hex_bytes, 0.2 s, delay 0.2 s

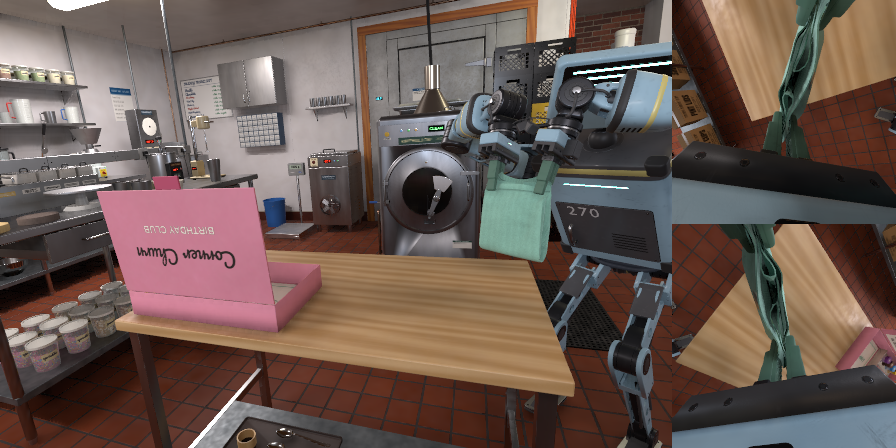R 380 159 924, -25 92 -29, -76 -38 -53, 8. L 447 158 826, -36 92 -14, 76 38 53, 7. Base. Camera 436, -2 24 97, 100 7 0

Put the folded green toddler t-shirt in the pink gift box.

800800800800800800F0F800800800800800800F2580864F8B5
